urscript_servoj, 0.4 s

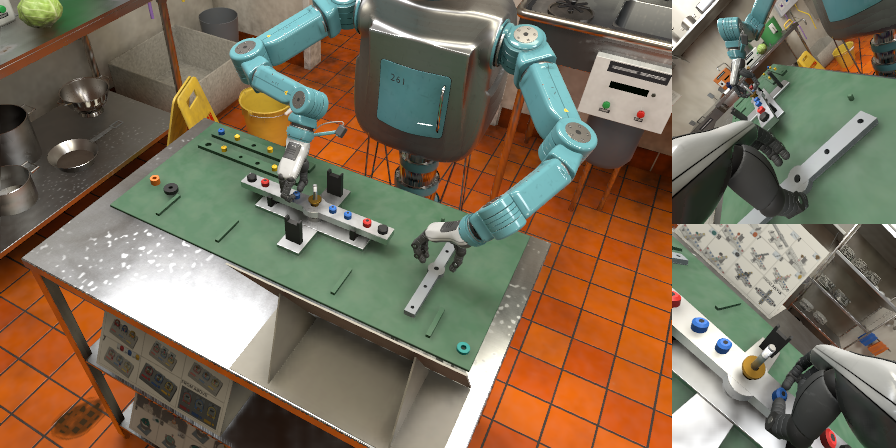R joints 77 33 -77 106 40 -81 71, 547 -112 62, 1 3 -100, 100 0 1, 8, tips 19 30 107, 18 62 109, 7 45 63. L joints 79 42 -69 61 110 -81 -77, 557 263 48, 0 0 -100, 2 100 0, 50, tips 15 -14 125, 21 -79 126, 4 -79 126. Torso joints 308. Base. Camera 1410 473 978, -63 -34 -70, -49 87 1
servoj([1.3510, 0.5836, -1.3416, 1.8450, 0.6991, -1.4196, 1.2355]) # right
rq_move(234) # right
set_thumb([0.019, 0.030, 0.107]) # right
set_index([0.018, 0.062, 0.109]) # right
set_middle([0.007, 0.045, 0.063]) # right
servoj([1.3725, 0.7260, -1.2088, 1.0611, 1.9214, -1.4116, -1.3516]) # left
rq_move(122) # left
set_thumb([0.015, -0.014, 0.125]) # left
set_index([0.021, -0.079, 0.126]) # left
set_middle([0.004, -0.079, 0.126]) # left
set_torso([0.308])
set_base([0.000, 0.000, 0.0000])

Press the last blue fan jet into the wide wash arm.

servoj([1.3647, 0.7544, -1.3157, 1.9947, 0.7636, -1.4219, 1.2134]) # right
rq_move(210) # right
set_thumb([0.018, 0.024, 0.107]) # right
set_index([0.017, 0.070, 0.108]) # right
set_middle([0.007, 0.043, 0.070]) # right
servoj([1.3716, 0.7249, -1.2091, 1.0600, 1.9212, -1.4109, -1.3522]) # left
rq_move(121) # left
set_thumb([0.015, -0.014, 0.124]) # left
set_index([0.022, -0.079, 0.126]) # left
